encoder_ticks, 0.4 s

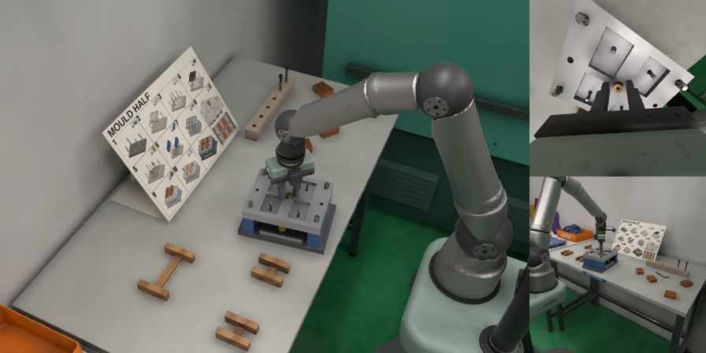R joints -13 20 -14 112 6 49 40, 498 4 972, 0 -1 -100, -70 -71 0, 28. Torso joints 509. Base. Camera 146 870 1991, 30 -63 -72, -90 -43 0
1901,2275,1884,3322,2114,2600,2506,28,509,0,0,2048

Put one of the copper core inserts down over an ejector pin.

1905,2259,1881,3303,2107,2636,2500,28,509,0,0,2048
